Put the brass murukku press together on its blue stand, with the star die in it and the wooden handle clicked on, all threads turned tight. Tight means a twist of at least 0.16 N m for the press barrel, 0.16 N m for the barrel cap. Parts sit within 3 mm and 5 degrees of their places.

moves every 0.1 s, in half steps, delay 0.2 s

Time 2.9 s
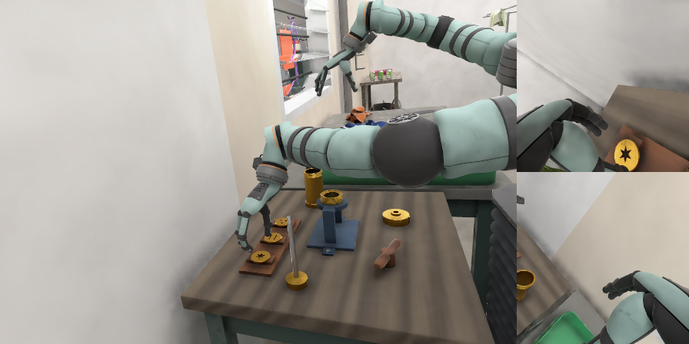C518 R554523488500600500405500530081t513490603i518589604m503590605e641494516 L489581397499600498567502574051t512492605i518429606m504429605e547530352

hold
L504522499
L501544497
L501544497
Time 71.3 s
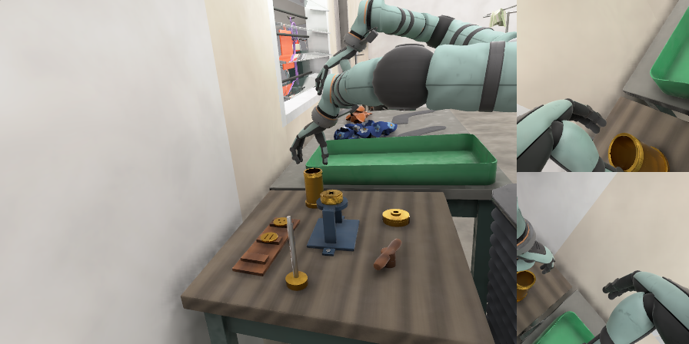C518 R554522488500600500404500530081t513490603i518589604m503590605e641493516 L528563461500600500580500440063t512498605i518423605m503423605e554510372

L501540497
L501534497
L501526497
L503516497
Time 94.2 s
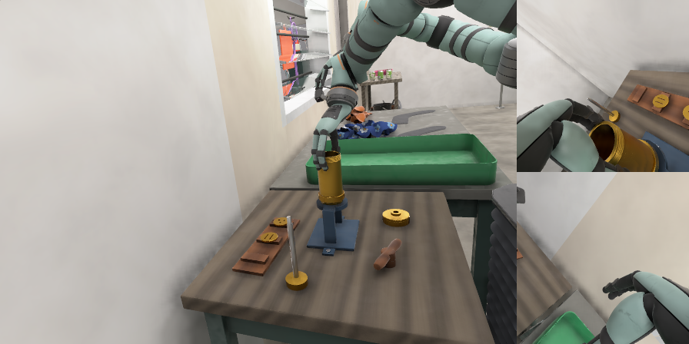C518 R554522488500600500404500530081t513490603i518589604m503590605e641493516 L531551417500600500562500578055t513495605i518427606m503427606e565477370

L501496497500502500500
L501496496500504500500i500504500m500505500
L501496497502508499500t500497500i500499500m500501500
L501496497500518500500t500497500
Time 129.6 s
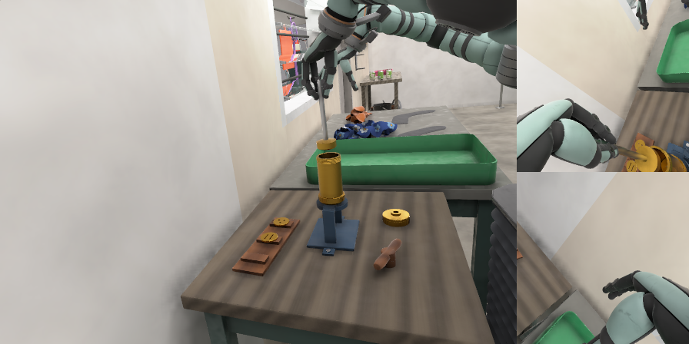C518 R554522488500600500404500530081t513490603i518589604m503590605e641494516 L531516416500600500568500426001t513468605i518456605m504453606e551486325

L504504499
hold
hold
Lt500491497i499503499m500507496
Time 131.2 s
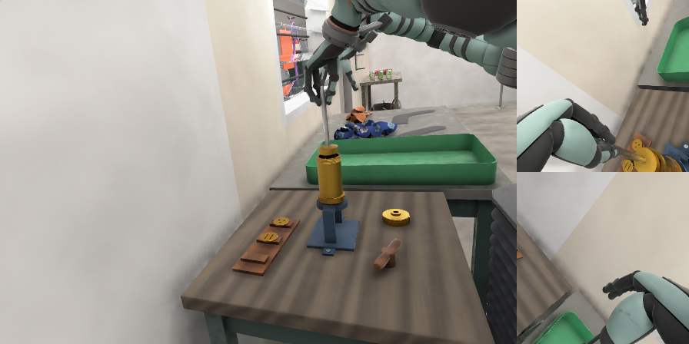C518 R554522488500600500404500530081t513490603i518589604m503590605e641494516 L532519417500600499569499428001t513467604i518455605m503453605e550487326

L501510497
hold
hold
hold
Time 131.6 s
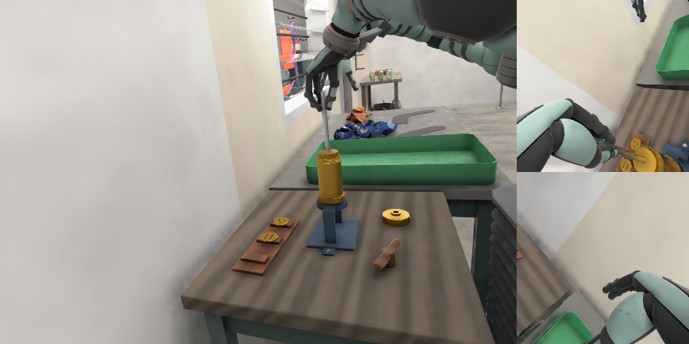C518 R554522488500600500404500530081t513490603i518589604m503590605e641494516 L532522417500600499569499428001t513467604i518455605m503453605e550488326

L504520499
L502544499
L501554497
L501554496
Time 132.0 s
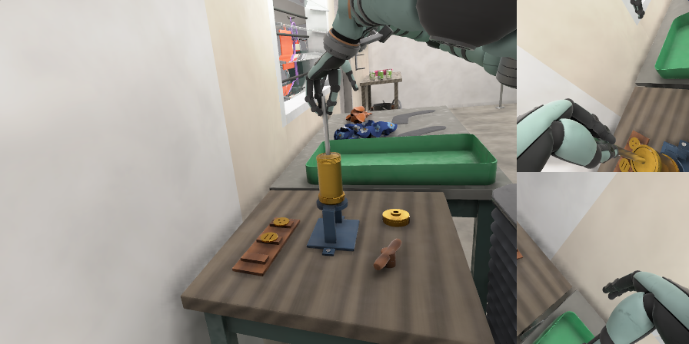C518 R554522488500600500404500530081t513490603i518589604m503590605e641493516 L532526417500600499569499428001t513467604i518455605m503453605e549489326

L501550497503500501500
L502544499
L503530497
L503516497
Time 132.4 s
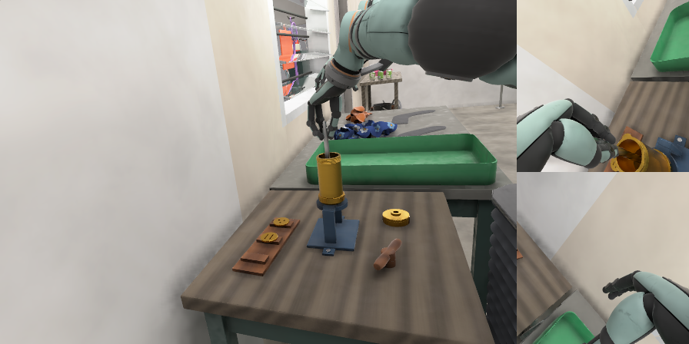C518 R554522488500600500404500530081t513490603i518589604m503590605e641494516 L532538417500600500569500428000t513467604i518455605m503453605e547496325

L501504497
L502498499
hold
hold
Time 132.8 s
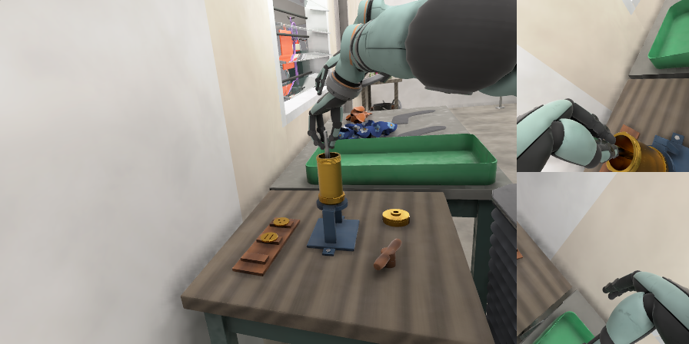C518 R554522488500600500404500530081t513490603i518589604m503590605e641493516 L532542417500600500569500428000t513467604i518455605m503453605e547498325

L501498497t499494498i500502499m500505498
Lt500498499i500501499m500502499
Lt500501500i500499500m500499500
Lt500501500i500498500m500498500
Lt500502500i500498500m500498500
Lt500503500i500497500m500497500
Lt500506500i500493501m500494500
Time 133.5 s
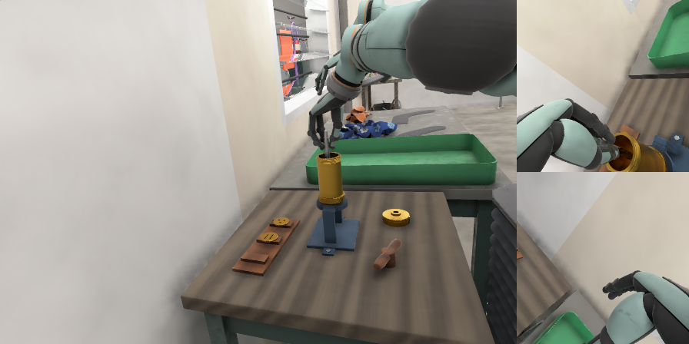C518 R554522488500600500404500530081t513490603i518589604m503590605e641494516 L532542417500600500569500428004t513469605i518454605m503452605e546499325

Lt500511500i500488501m501489500
L501496497t500515500i500484500m501486500
Lt500517500i500482500m500483500
Lt500518500i500482500m500482500
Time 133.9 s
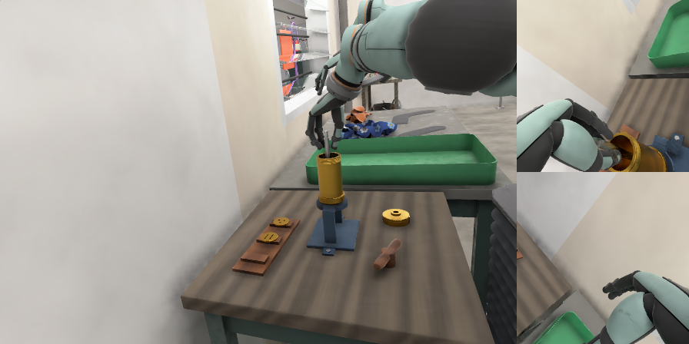C518 R554522488500600500404500530081t513490603i518589604m503590605e641494516 L532542417500600500569500428019t513476605i518445606m503444605e546499325

Lt500518500i500482500m500482500
hold
hold
hold
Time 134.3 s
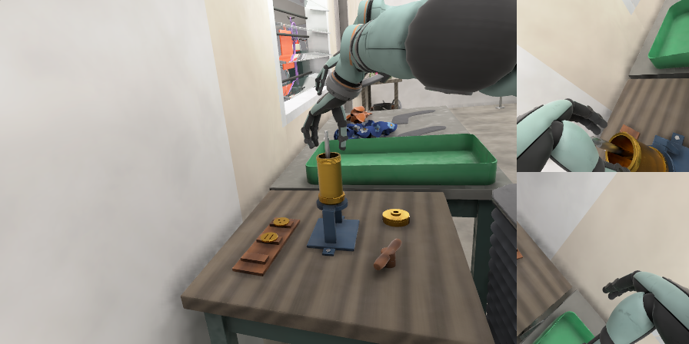C518 R554522488500600500404500530081t513490603i518589604m503590605e641494516 L532542417500600500569500428061t513497605i518423606m503423606e547499325

hold
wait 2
L503492497
L506474498
L513454500500498500500
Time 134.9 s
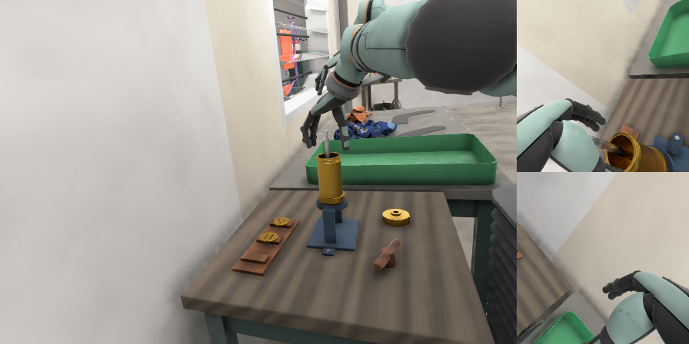C518 R554522488500600500404500530081t513490603i518589604m503590605e641494516 L532542417500600500569500428070t513502605i518419605m503419606e547499325

L542452505500494500500
L573462511500492500500
L592480515500490500500
L596496516500488500500
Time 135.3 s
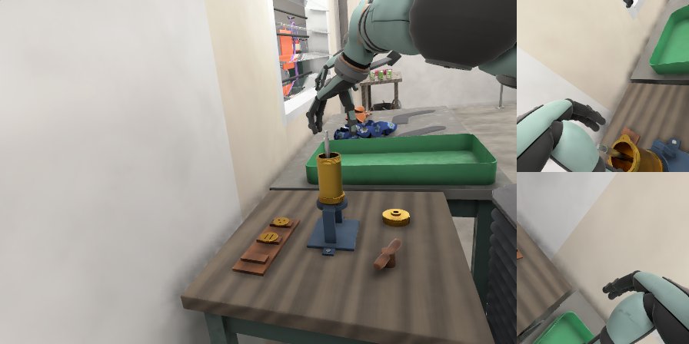C518 R554522488500600500404500530081t513490603i518589604m503590605e641494516 L538534418500600500571501430070t513502605i518419605m503419606e548493326

L598506515499488498500
L596514514499490498500
L578538512500492500500
L558566508500494500500
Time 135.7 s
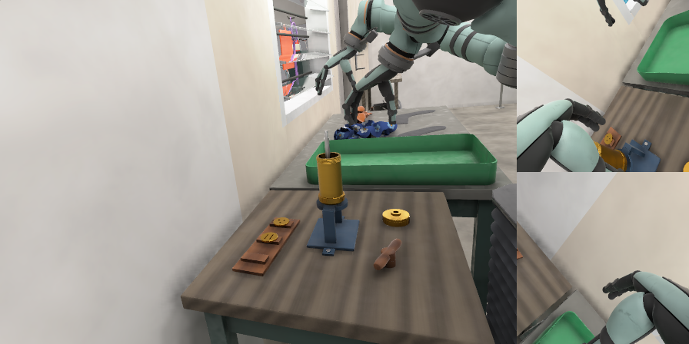C518 R554522488500600500404500530081t513490603i518589604m503590605e641494516 L559534422500600500577500436070t513502605i518419605m503419606e551483335

L530584502
L510594499499498498500
L501596497
L501596497
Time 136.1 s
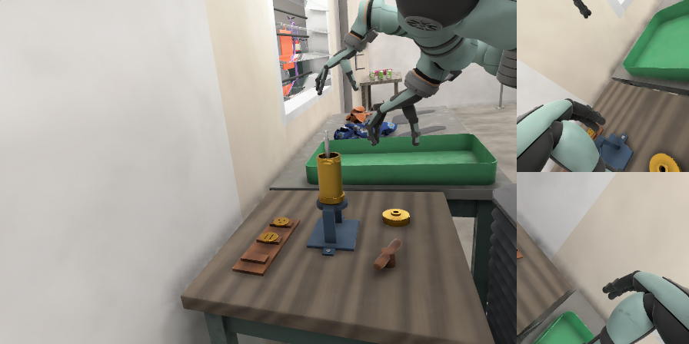C518 R554522488500600500404500530081t513490603i518589604m503590605e641494516 L569550424499600500580500439070t513502605i518419605m503419606e552484346

L503596497
L503592497
L501576497
L501554497
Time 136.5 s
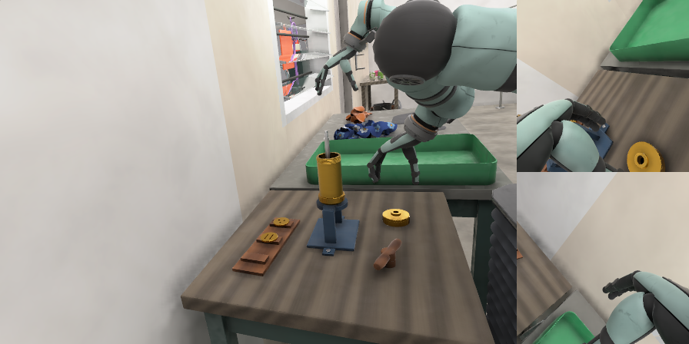C518 R554522488500600500404500530081t513490603i518589604m503590605e641494516 L569572424500600499580500440070t513502605i518419605m503419606e548498352

L501526496
L501506497
hold
hold
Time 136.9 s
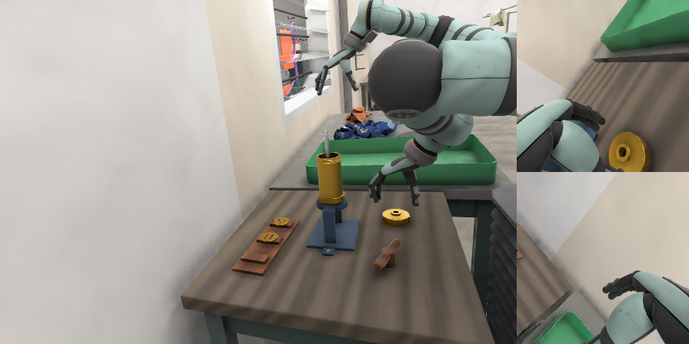C518 R554522488500600500404500530081t513490603i518589604m503590605e641494516 L569582424500600500580500440070t513502605i518419605m503419606e547508355

L501514497
L501534497
L501538497
L501532497
L501524497
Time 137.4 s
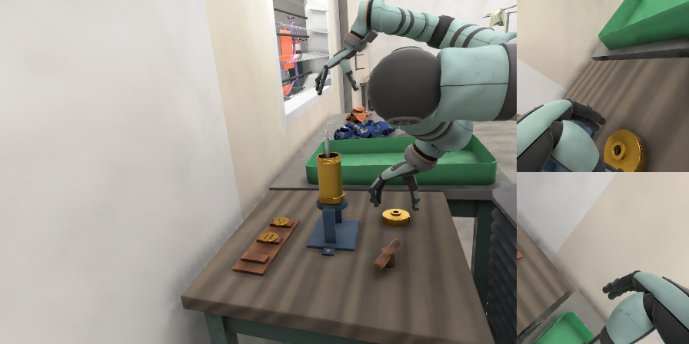C518 R554522488500600500404500530081t513490603i518589604m503590605e641494516 L569586424500600500580500440070t513502605i518419605m503419606e547512355

L501516497
hold
hold
hold
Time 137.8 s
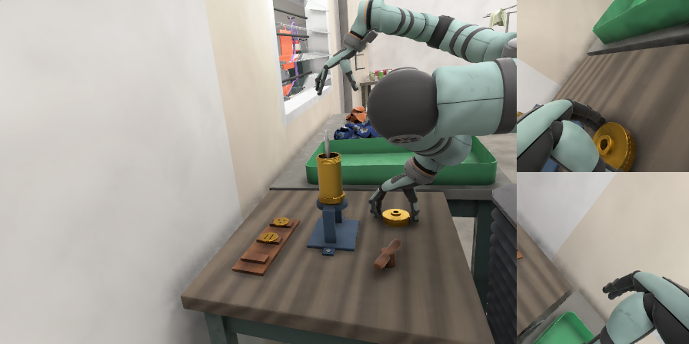C518 R554522488500600500404500530081t513490603i518589604m503590605e641494516 L569592424500600500580500440070t513502605i518419605m503419606e547517356

Lt500496500i500505500m500505500
hold
L501498497i500505500
Lt499496500i500505500m500505500
Li500505500m500505500
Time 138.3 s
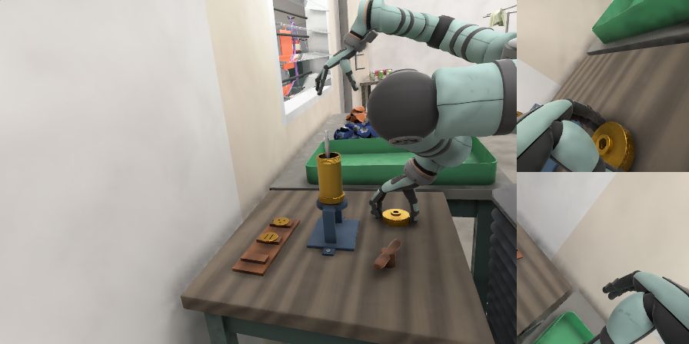C518 R554522488500600500404500530081t513490603i518589604m503590605e641494516 L569592424500600500580500440064t513499605i518423605m504422605e547517356

Lt500497500i500505500m500505500
Lt500497500i500505500m500505500
Lt500497500i499500500m500505500
Lt500502500i500499500m500502500
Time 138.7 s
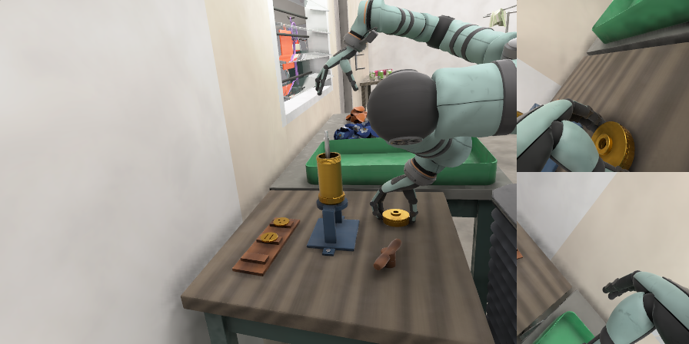C518 R554522488500600500404500530081t513490603i518589604m503590605e641494516 L569592424500600500580500440056t513496605i518428605m504428606e547517356

Lt500495500i500504500
Lt501488500i500508500m500503499
Lt501482499i500512499m500505499
L502486499i499510499
L502466499t501483499i499511499m500506499
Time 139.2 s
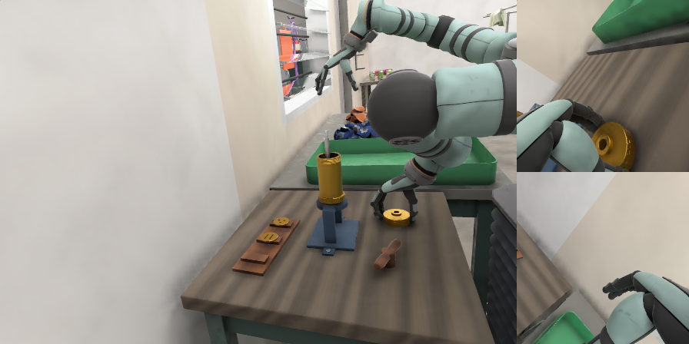C518 R554522488500600500404500530081t513490603i518589604m503590605e641494516 L569592424500600500580500440053t513495605i518430605m504430606e547517356

L501440497
L501416497
L501400497i500511499
L501394497
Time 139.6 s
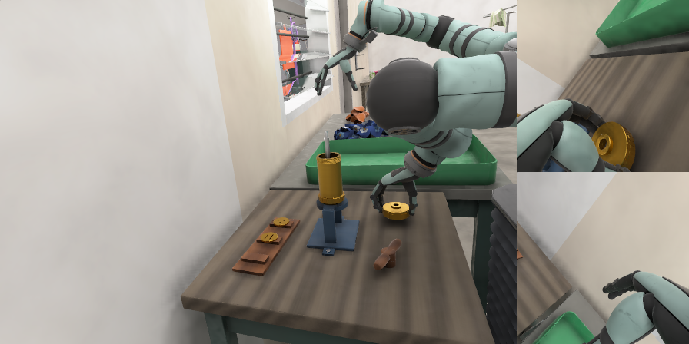C518 R554523488500600500404500530081t513490603i518589604m503590605e641494516 L569586424500600500580500440052t513494605i517430605m503430605e547512355

L502392499
L502392499
L501392497
L501392497
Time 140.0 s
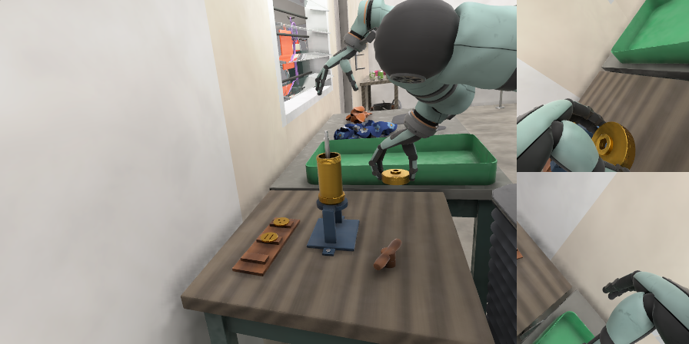C518 R554522488500600500404500530081t513490603i518589604m503590605e641493516 L569564424500600500580500440052t513494605i518430605m503430605e549495351

L497394497500498500500
L490396497500494500500
L477414493501486502500
L456442490501474502500t500483498
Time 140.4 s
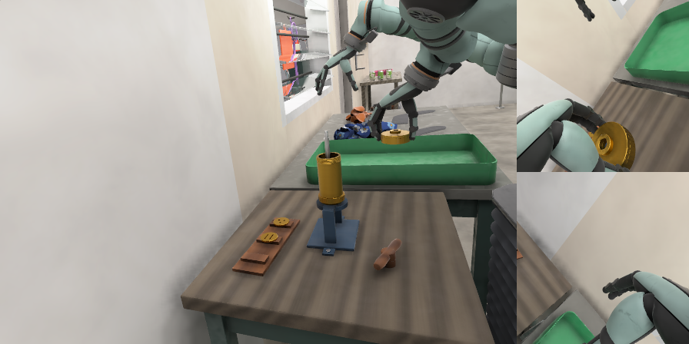C518 R554522488500600500404500530081t513490603i518589604m503590605e641494516 L569541424500600500580500440052t513494605i518430605m503430605e554480345

L443468488500466500500
L439484487500466500500
L439490487501466502500
L440490486501464502500
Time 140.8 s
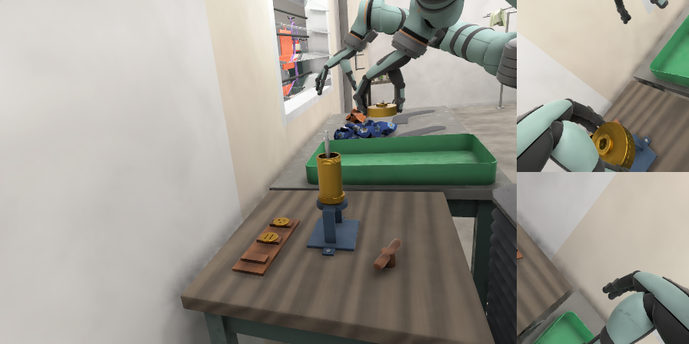C518 R554522488500600500404500530081t513490603i518589604m503590605e641494516 L560528422500600500589500455051t513494605i518430605m503430605e558473341

L442490486501464502500
L443492488500466500500
L441492488500466500500
L440494486501466502500
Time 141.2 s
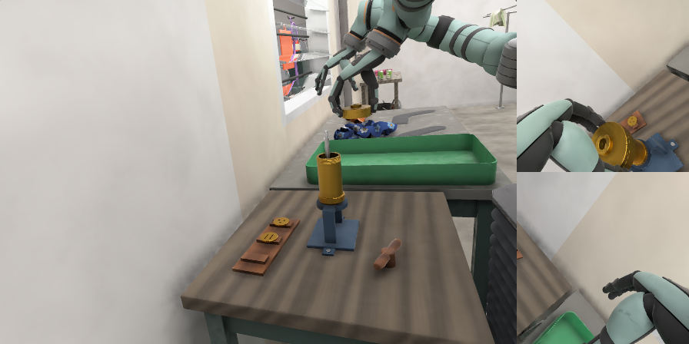C518 R554522488500600500404500530081t513490603i518589604m503590605e641494516 L546527420500600500598500480051t512494605i518430605m503430605e559471341

L451504487501472502500
L470520491501480502500
L485522494501488502500
L494508496
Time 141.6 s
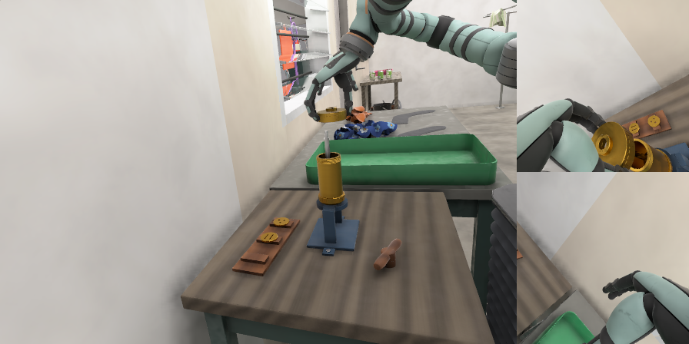C518 R554523488500600500404500530081t513490603i518589604m503590605e641494516 L533527418500600500600500505051t512494605i518430605m503430605e559471344

hold
L503496497
hold
hold
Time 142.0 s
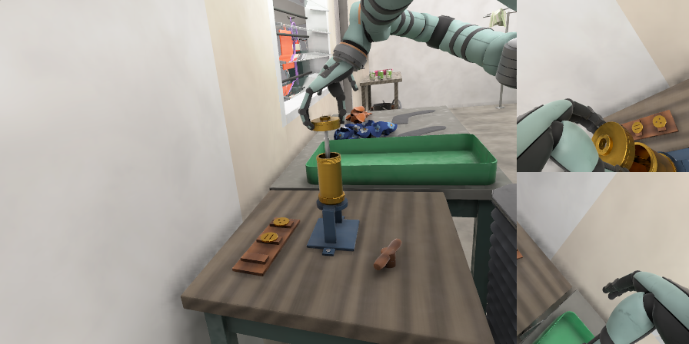C518 R554522488500600500404500530081t513490603i518589604m503590605e641493516 L531530417500600500599500510051t512494605i518430605m503430605e559473345

L501510497
L503522497
L503522497
L502516499
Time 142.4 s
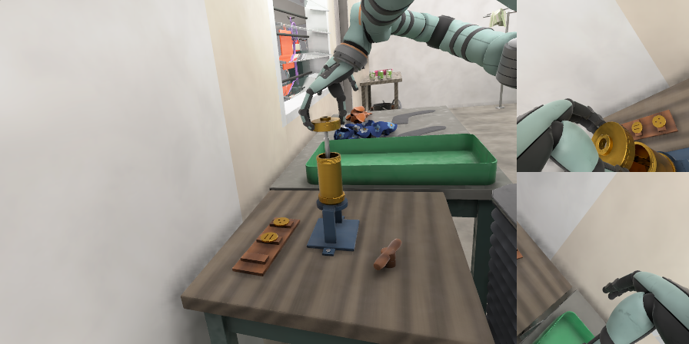C518 R554522488500600500404500530081t513490603i518589604m503590605e641493516 L531531417500600500599500510051t512494605i518430605m503430605e558473345

L504512499
L503510497
hold
hold
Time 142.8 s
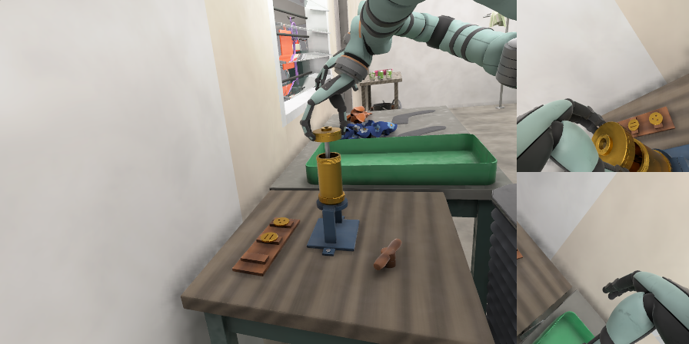C518 R554522488500600500404500530081t513490603i518589604m503590605e641494516 L531536417500600500599500510051t512494605i518430605m503430605e557475346

L501496497
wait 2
L501498496
L499498496
L499502496
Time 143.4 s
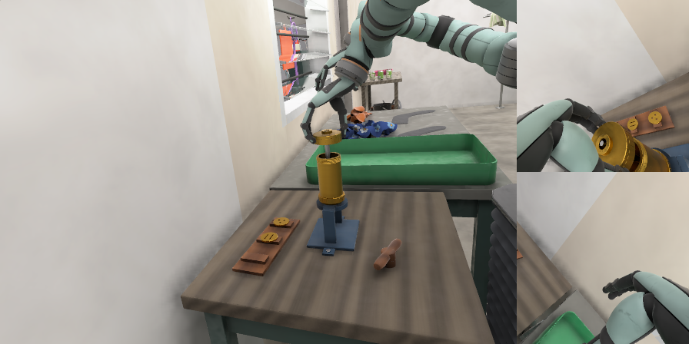C518 R554522488500600500404500530081t513490603i518589604m503590605e641494516 L531537417500600500600500510051t512494604i518430605m503430605e557475346

L501508497
L506512498498500507500
L510514499498500513500
L513514500499500517500
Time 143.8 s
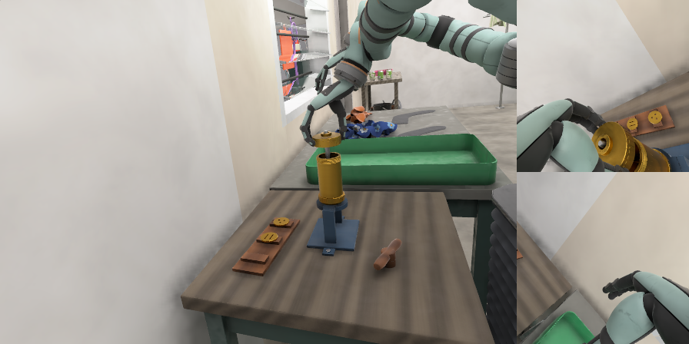C518 R554522488500600500404500530081t513490603i518589604m503590605e641494516 L531539417500600500600500510051t512494604i518430605m503430605e556476346

L510514499498500520500
L508510497498500513500
L506506498
L501502497501500502500
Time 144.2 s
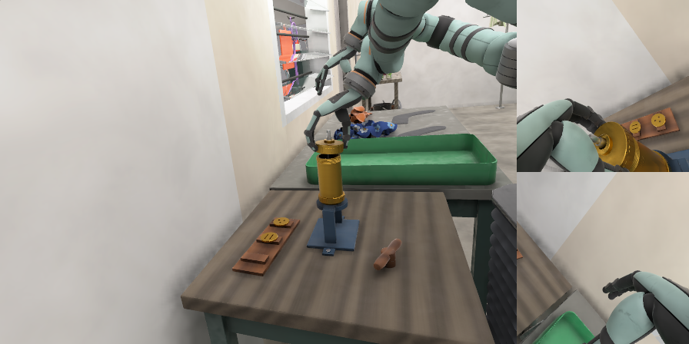C518 R554522488500600500404500530081t513490603i518589604m503590605e641494516 L532543417487599499599513510051t512494604i518430605m503430605e558476350

L497500497
L494498496500500500500
L494498496501500496500
L497500497501500491500
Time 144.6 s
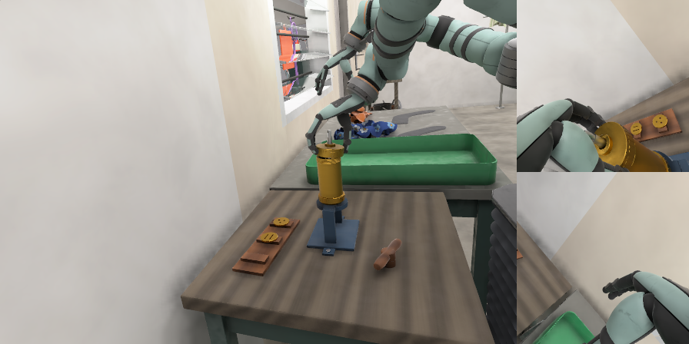C518 R554522488500600500404500530081t513490603i518589604m503590605e641494516 L532545417485599499598515510051t512494604i518430605m503430605e558476351

L497500499501500485500
L499502498502500482500
L501504496502500482500
hold
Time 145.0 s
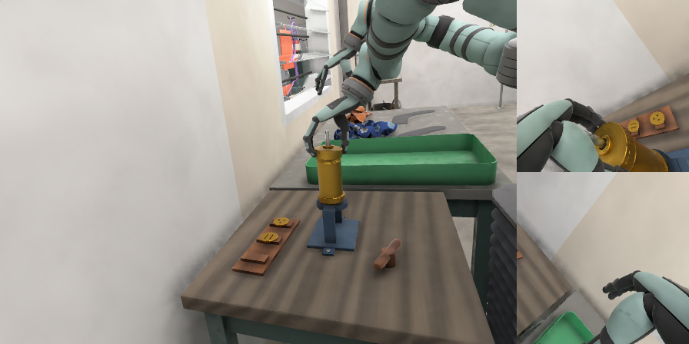C518 R554522488500600500404500530081t513490603i518589604m503590605e641494516 L531545417492600499599508510052t512494604i518430605m503430605e556478349

hold
L504498499
hold
L502498499500508500500t503484499i499512499m501506499
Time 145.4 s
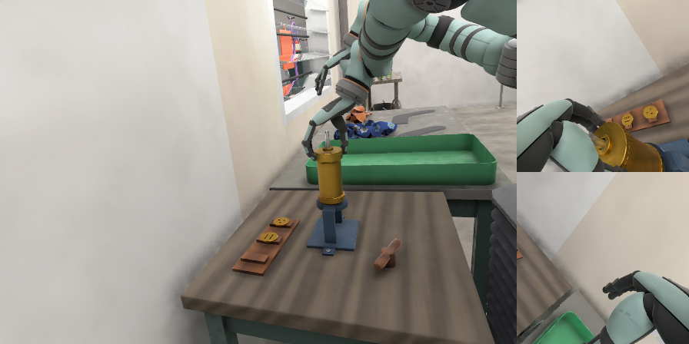C518 R554522488500600500404500530081t513490603i518589604m503590605e641494516 L531546417500600500599500510051t512494604i518430605m503430605e555479348

L504498499500544500500
L504498499499584498500
L503498497501602497500
L505498496502606499500
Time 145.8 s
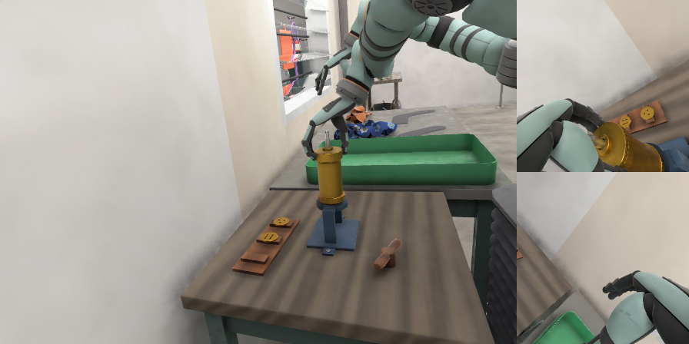C518 R554522488500600500404500530081t513490603i518589604m503590605e641494516 L531546417499600500600500496052t512494604i517430605m503430605e553481344

L505498496500606500500
L505498496500606500500
L505498496502606499500
L503498497502606499500
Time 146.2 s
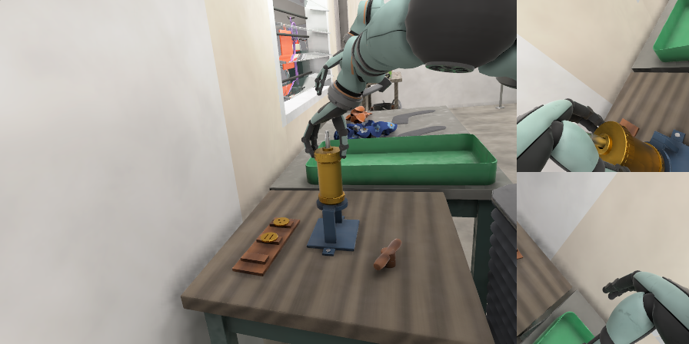C518 R554523488500600500404500530081t513490603i518589604m503590605e641494516 L531547417500600499568499427051t513493605i517429605m504430605e547495326

L503498497502606499500
L503498495499606498500
L503498495499606498500t500484499
L503498495500606500500
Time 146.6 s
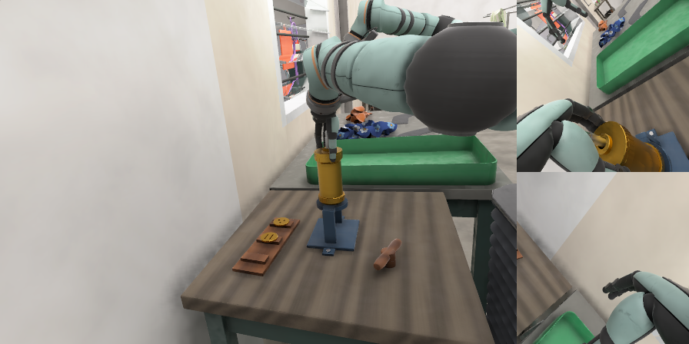C518 R554522488500600500405500530081t513490603i518589604m503590605e641493516 L532547417500600500495500400051t513493605i517429605m504430605e545508323

L503498495500606500500
L503498495500598500500e509514602
L501498496501560502500
L501498496501522502500
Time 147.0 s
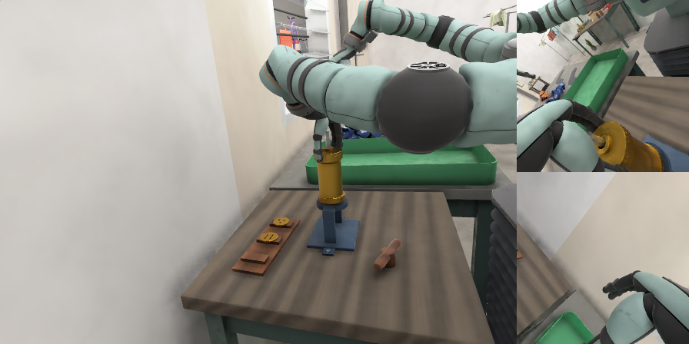C518 R554522488500600500405500530081t513490603i518589604m503590605e641493516 L532547417501600500424500435052t512493605i517429605m504429605e544515339

hold
hold
L501498496498496501500t501488499i500509499m500505499
L501498496498492501500t500496500i500503500m500502500
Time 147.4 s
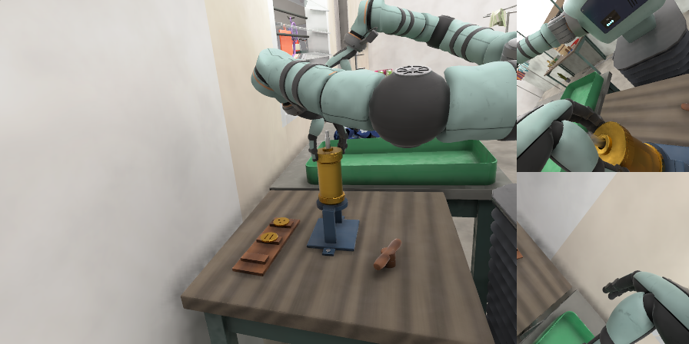C518 R554522488500600500404500530081t513490603i518589604m503590605e641493516 L532547417500600501409501458051t512493605i517429605m504430605e545516348

L501498496500486500500t500501500i500499500m500499500
L503498495500476500500t500501500i500499500m500499500
L503498497500446500500t501502500i500498500m500498500
L501498497500414500500t501502500i500498500m500498500
